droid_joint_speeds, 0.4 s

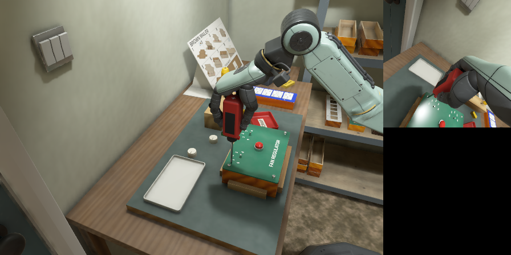R joints -79 13 121 -11 -99 14, 204 507 249, 0 0 -100, 50 86 0, 35, tips 24 27 149, 30 81 150, 9 80 149, -14 52 67. Torso joints 742. Base. Camera -342 648 649, 80 -5 -60, -10 -99 -6

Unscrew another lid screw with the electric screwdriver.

[0.01, -0.01, -0.05, 0.01, 0.06, 0.00, 0.83, 0.000, 0.000, 0.000, 0.000, 0.000, 0.000, 0.000, 0.000, 0.000, 0.000, 0.000, 0.000, 0.000, 0.000, 0.000, 0.000]
